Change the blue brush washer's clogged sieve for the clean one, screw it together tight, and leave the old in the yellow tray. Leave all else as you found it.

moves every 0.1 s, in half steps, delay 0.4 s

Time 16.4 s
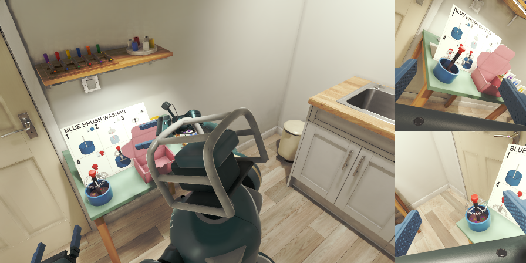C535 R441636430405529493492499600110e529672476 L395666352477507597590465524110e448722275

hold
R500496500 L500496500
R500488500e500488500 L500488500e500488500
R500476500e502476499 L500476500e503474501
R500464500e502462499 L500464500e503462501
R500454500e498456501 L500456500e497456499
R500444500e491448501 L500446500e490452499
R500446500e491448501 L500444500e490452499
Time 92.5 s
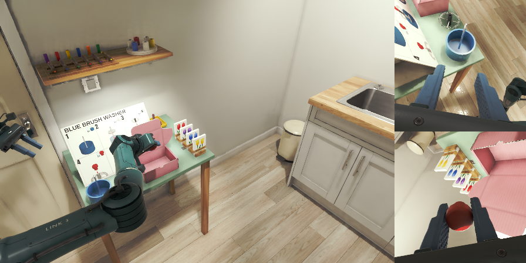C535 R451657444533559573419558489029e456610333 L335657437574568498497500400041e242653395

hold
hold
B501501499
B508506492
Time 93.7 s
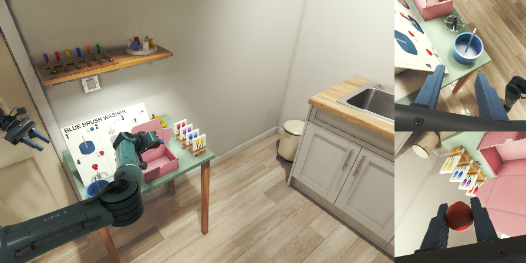C535 R458658449538559571419558495029e456610338 L341657450573568493490500400041e246653414

hold
hold
L498502501500498500500
L492514517501492497500
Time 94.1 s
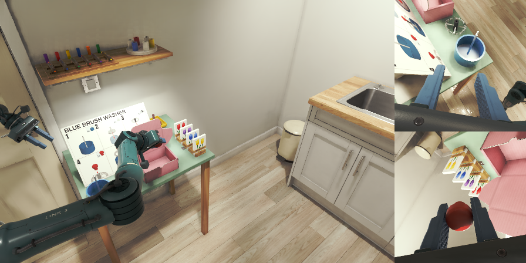C535 R458657448538559571419558495029e456610337 L341657450573568493490500400041e246653413

L480530536501484497500
L469550559501478497500
L462564580501472494500
L464572593501470494500
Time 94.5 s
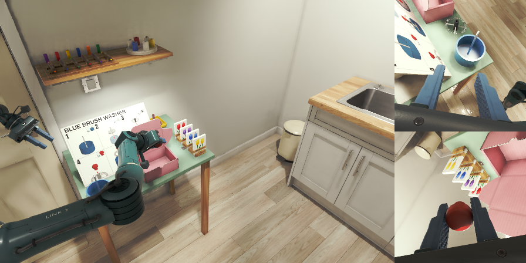C535 R458657448538559571419558495029e456610337 L341657450573568494491500400041e246654412

L468574600501470494500
L477570604504470495500
L483570605504468495500
L490566610503468493500
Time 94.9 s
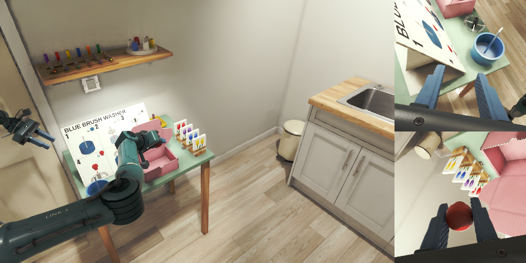C535 R458657448538559571419558495029e456610337 L335668464576565507508501400041e246659407

L499562612501466494500e559528527
L510556611501466494500
L520550608503464493500
L523538594504466495500
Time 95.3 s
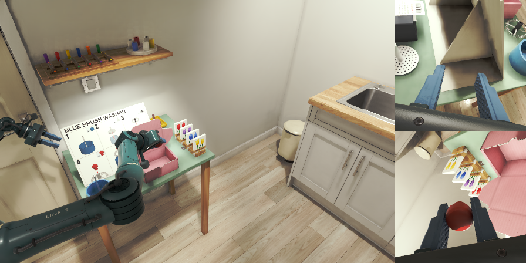C535 R458657448538559571419558495029e456610337 L330683485575561524529502404041e253663409

L526526576502470496500
L521512548502478496500
L511504526502486496500
L505500511
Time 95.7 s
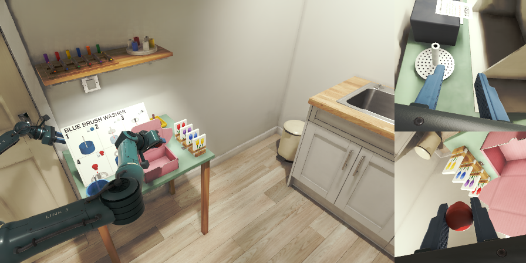C535 R458657449538559571419558495029e456610337 L332694508570557542551500414041e267667416

L503498505500498500500
hold
hold
L515512512500500500496
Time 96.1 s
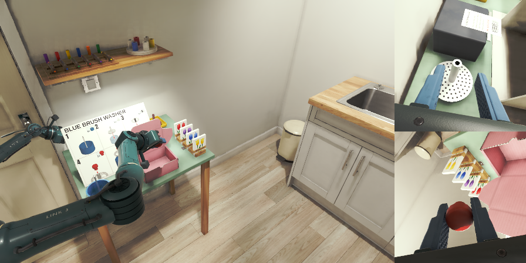C535 R458657449538559571419558495029e456610337 L336697517565555552562500422041e273668418

L529526524500500500491
L540542530
L538548531
L528544523
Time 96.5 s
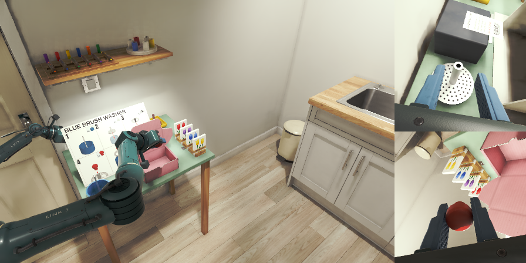C535 R458657449538559571419558495029e456610337 L336697517565555552562500422041e274668419

L516532514
L506518506
L503508501
hold
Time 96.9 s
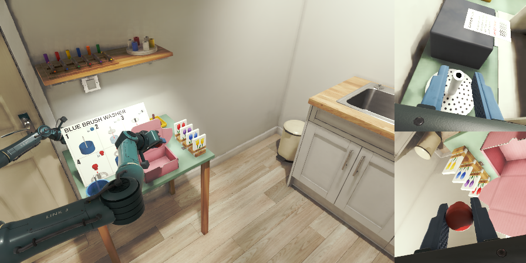C535 R458657449538559571419558495029e456610337 L344705524565555552562500422032e285666424

hold
L500500500500500500475
hold
hold
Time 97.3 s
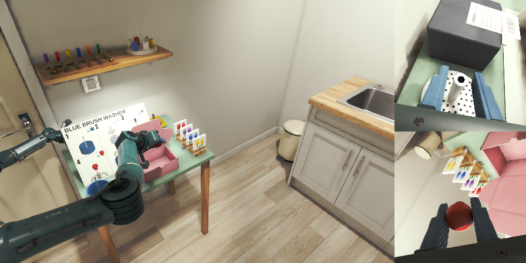C535 R458657449538559571419558495029e456610337 L345709525565555552563500422032e287666425

hold
hold
hold
hold
hold
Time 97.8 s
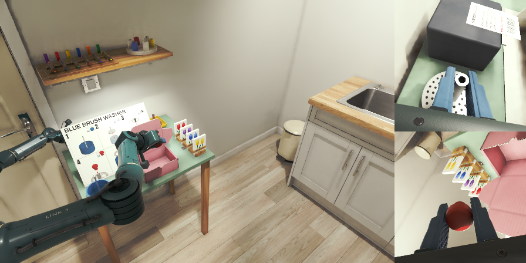C535 R458657449538559571419558495029e456610337 L345708525565555552563500422015e287666425

L496476498
L490450492500504500500e474502493
L469434465500510500500e443506477
L448438436500516500500e414508460
L439440413500520500500e399506447
L444444403502522499500
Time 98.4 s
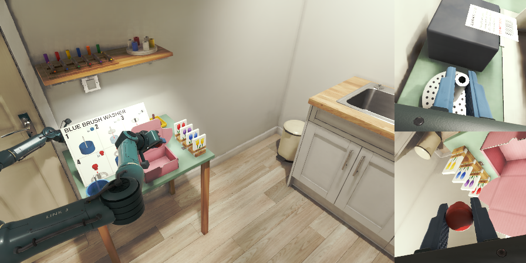C535 R458657449538559571419558495029e456610337 L344704524565555552562500421014e285666424

L456450395500522500500
L465452390499522498500
L479454386499524498500
L491456383499524498500e445494438
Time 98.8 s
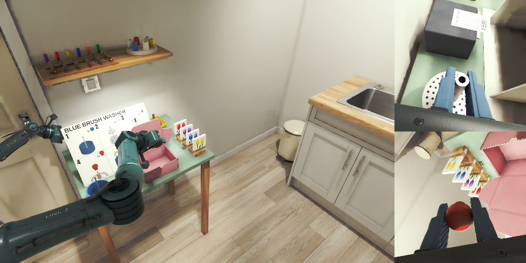C535 R458657449538559571419558495029e456610337 L333692508571556543552501414014e266668414

L506458381500524500500e459496441
L520462381500524500500
L537466385500524500500
L551470388499522498500
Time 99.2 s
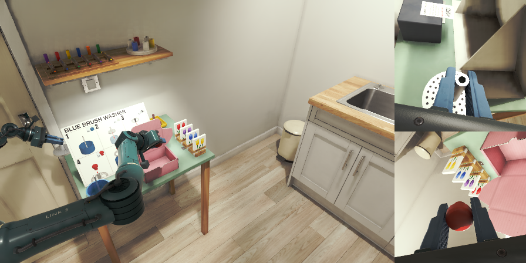C535 R458657449538559571419558495029e456610337 L328682484577556531538500407014e251665402

L563474393499522498500
L573476398499522498500
L582480404499522498500
L589482412499520498500e532518525
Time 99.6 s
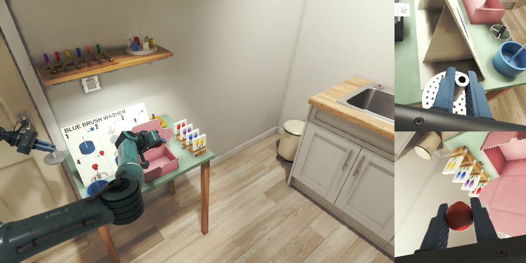C535 R458657449538559571419558495029e456610337 L335676460581556519522501403014e245665393

L596486419500520500500e550526535
L598488427500518500500e563530541
L595490436500516500500e572530540
L587494446499516498500
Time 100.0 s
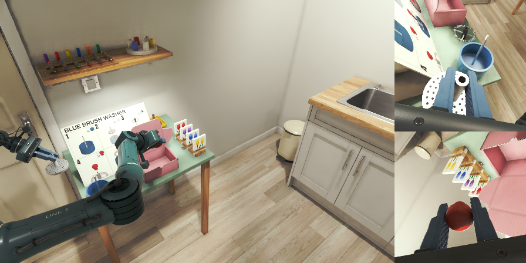C535 R458657449538559571419558495029e456610337 L351672440583556506507500400014e248666395

L567496461499514498500
L546498476500512500500
L521498489
L508500497
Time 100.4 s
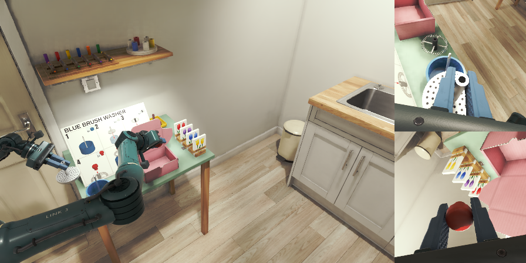C535 R458657449538559571419558495029e456610337 L370670426583556496495500400014e262672403

L500500500
L500500500
L504500502
L518502514
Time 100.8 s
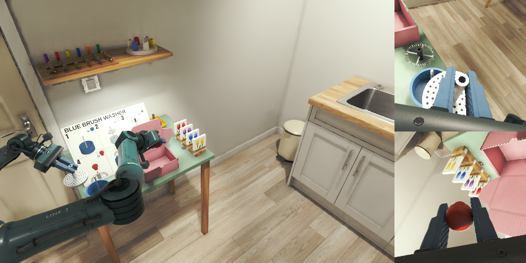C535 R458657449538559571419558495029e456610337 L376670423583556492490500400014e268674405

L534504528
L549504538
L553504540499500498500
L544504534
L531504523
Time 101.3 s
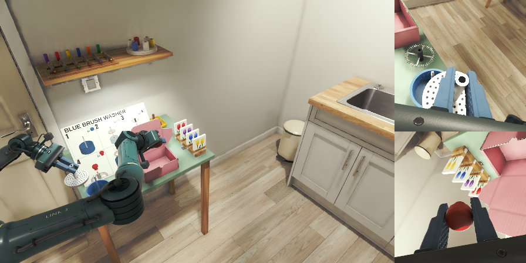C535 R458657448538559571419558495029e456610337 L379670425583556492490500400014e272674407

L516506514
L505512504
L500516500
L499516498
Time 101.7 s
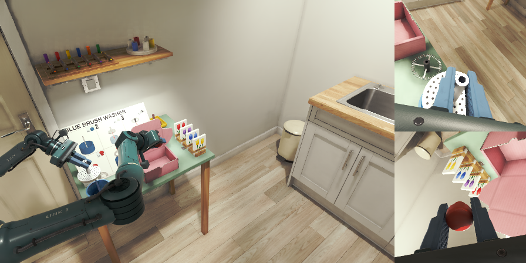C535 R458657449538559571419558495029e456610337 L388671432583555491490500401014e281675412

L500516500
L500516500e501506490
L500512500
hold
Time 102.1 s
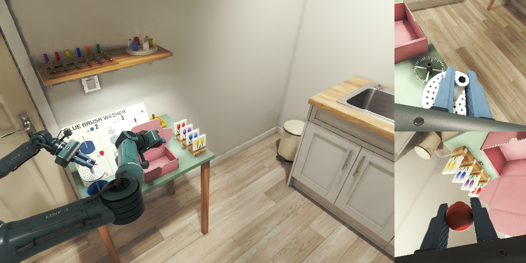C535 R458657449538559571419558495029e456610337 L390673434583555492490500400014e281675411

hold
hold
L500524500
L500550500
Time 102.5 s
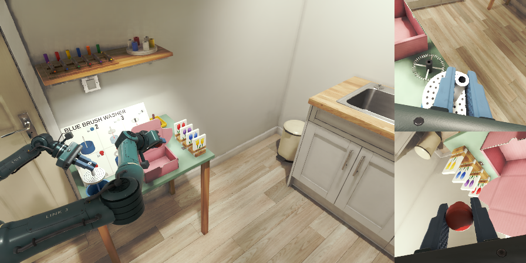C535 R458657449538559571419558495029e456610337 L390676434583555492490500400014e281676410

L499570498
L494596499
L498598501
L497582499
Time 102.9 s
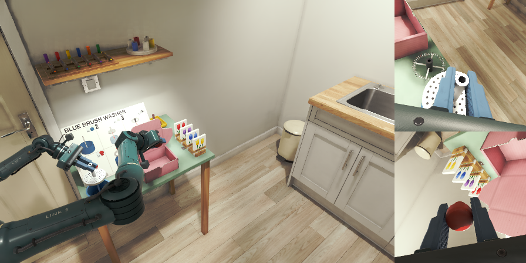C535 R458657448538559571419558495029e456610337 L390678434584553492490501400015e280676408

L499572498e503510479
L499560498
L500546500
L500534500
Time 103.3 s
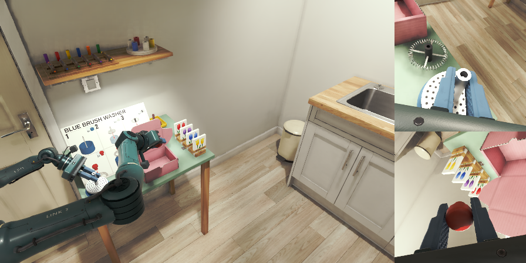C535 R458657448538559571419558495029e456610337 L389697434584554492490500400014e278679403

L500518500500500504500
hold
L500502500
hold
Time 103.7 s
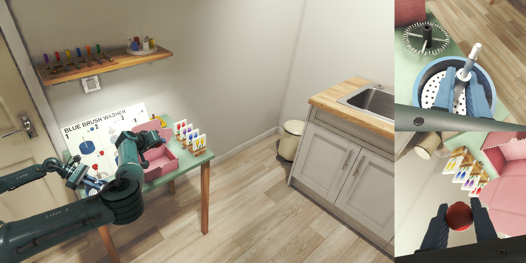C535 R458657449538559571419558495029e456610337 L389707434583554492490500400014e278680400

L500502500500500500520
hold
hold
hold
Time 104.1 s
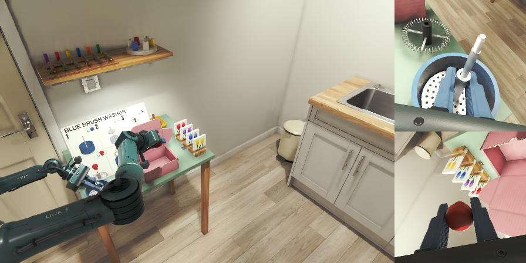C535 R458657449538559571419558495029e456610337 L389707434583555492490500400014e279680400

L497496499
L479484501
L463468504501500502500
L475446506500496507500
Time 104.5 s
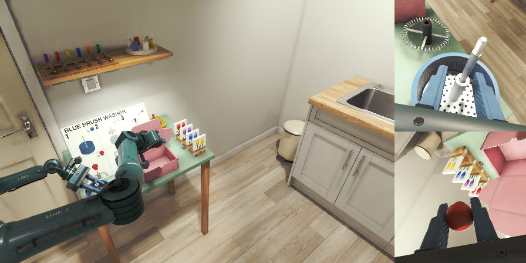C535 R458657449538559571419558495029e456610337 L389708434583555492490500400034e279680400

L507430503498492513503
L554432504498486520500e571504531
L591446510499484524505e619506537
L608468527500482526500e644494542
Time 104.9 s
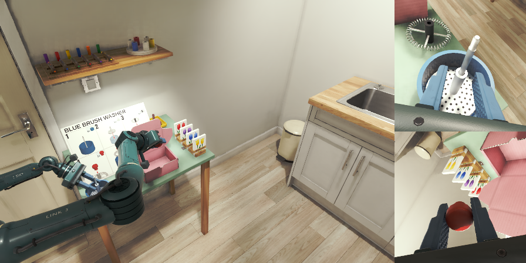C535 R458657449538559571419558495029e456610337 L384701434582557493491500400034e274678402

L606490542500482526500e641478542
L587512552499482524500e620470534
L564526554499484524500e593468525
L537530545500488519500
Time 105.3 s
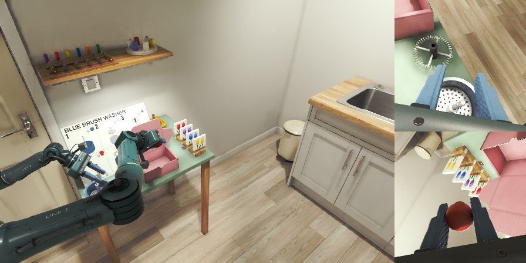C535 R458657448538559571419558495029e456610337 L400690437572569501502499400040e295678409

L517524532500490512503
L505516516
L501506506501498502500
hold
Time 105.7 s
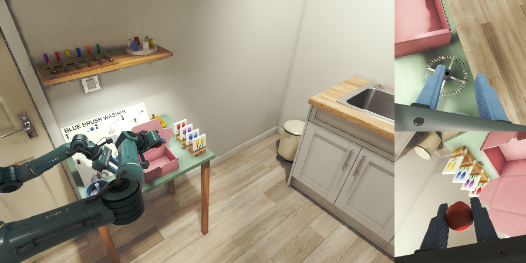C535 R458657449538559571419558495029e456610337 L415694447559580508514500401040e315672415

hold
hold
hold
L500526500500500500495
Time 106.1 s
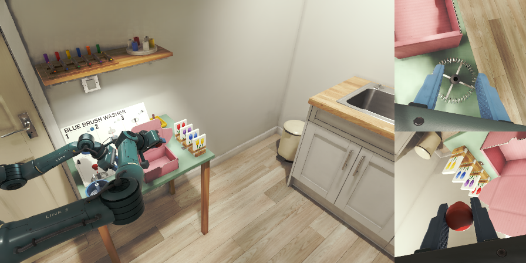C535 R458657449538559571419558495029e456610337 L415696450557582510516500401043e317671415

L503554501500500500492
L504576500
L507576500
L504564500
L503544501
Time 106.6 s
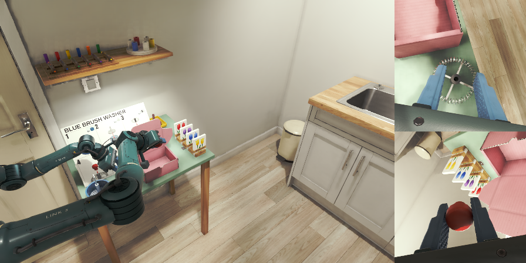C535 R458657448538559571419558495029e456610337 L415701449557582510516500401035e317672414

L503524501
hold
L500502500
hold
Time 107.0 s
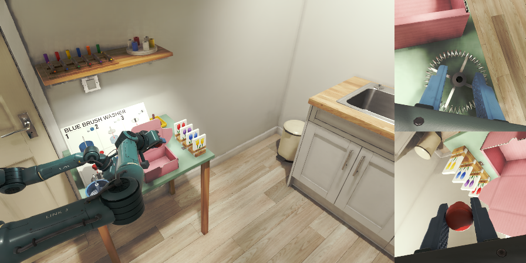C535 R458657449538559571419558495029e456610337 L416714450557582510516500401035e317673412

L500500500500500500474
L500500500
hold
hold
hold
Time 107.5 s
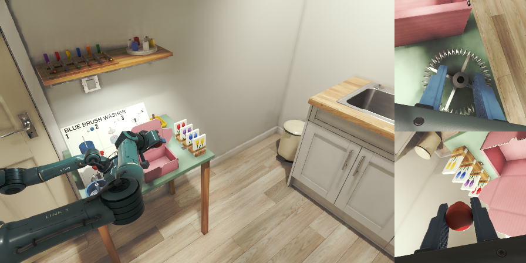C535 R458657449538559571419558495029e456610337 L417715450557581510516500401035e317673412

hold
hold
hold
L500476500
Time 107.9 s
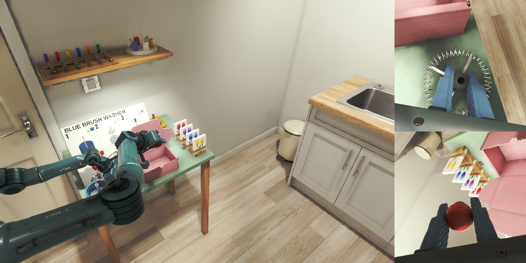C535 R458657449538559571419558495029e456610337 L417715450557581510516500401017e317673412

L501448502e503494505
L503414501500504500500e506488513
L501398497
L493386493500506500500
L483386484500506500500
L468394471500508500500e490490518
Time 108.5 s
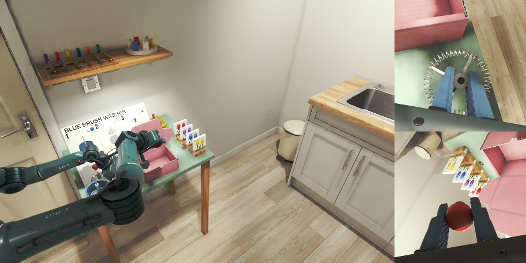C535 R458657449538559571419558495029e456610337 L417706450557581509515500401017e318672413

L452404457498508501500
L435428444498508501500
L422448435498508501500
L413476429500508500500e438526484
